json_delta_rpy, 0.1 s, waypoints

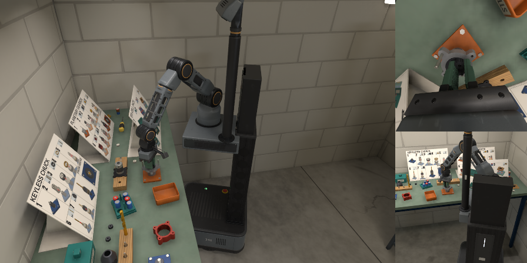R 300 393 76, -2 0 -100, 15 99 0, 16. Base. Camera -89 1348 915, 13 -83 -54, -99 -16 1

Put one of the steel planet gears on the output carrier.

{"arm": {"position": {"x": 0.1, "y": -0.3, "z": 0.0}, "rotation": {"roll": 0.4, "pitch": 0.0, "yaw": 0.4}, "grip": 0.33}}
